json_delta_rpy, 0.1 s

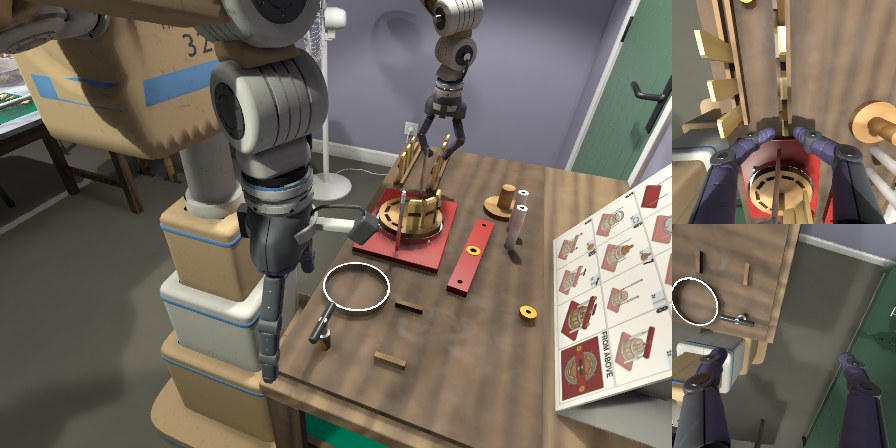R 364 -334 1051, 0 1 -100, 18 -98 -1, 126, tips 0 -75 146, 0 74 147. L 429 324 937, 0 0 -100, 100 -2 0, 20, tips 0 19 146, 0 -18 146. Base. Camera 516 -590 1394, -29 74 -61, 93 36 0

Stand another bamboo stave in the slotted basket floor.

{"left": {"position": {"x": 0.7, "y": -0.8, "z": -6.3}}}
